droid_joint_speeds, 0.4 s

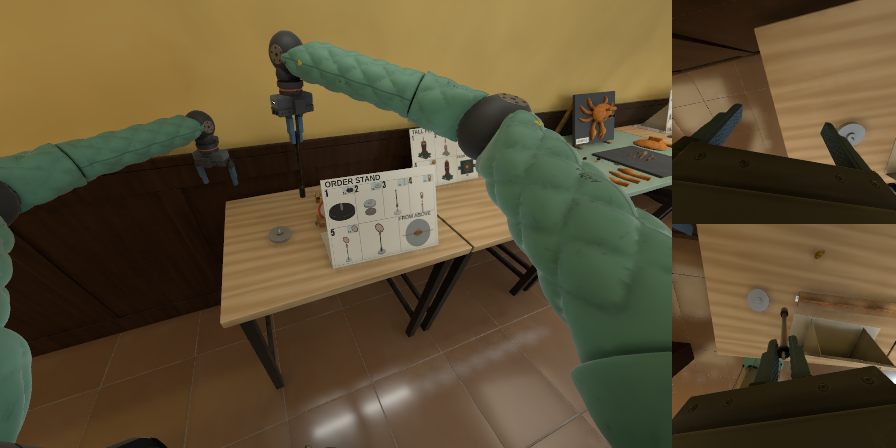R joints 99 4 -81 71 -85 101 -156, 834 205 376, 0 0 -100, 70 -71 0, 15. L joints 91 58 -90 79 90 -90 21, 880 539 183, 0 0 -100, 0 -100 0, 110. Torso joints 649. Camera 151 15 618, 76 7 -64, 10 -100 0

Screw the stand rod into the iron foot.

[-0.08, -0.23, -0.05, -0.01, -0.05, -0.09, -0.15, 1.00, 0.00, 0.00, 0.00, 0.00, 0.00, 0.00, 0.00, 0.00, 0.000]
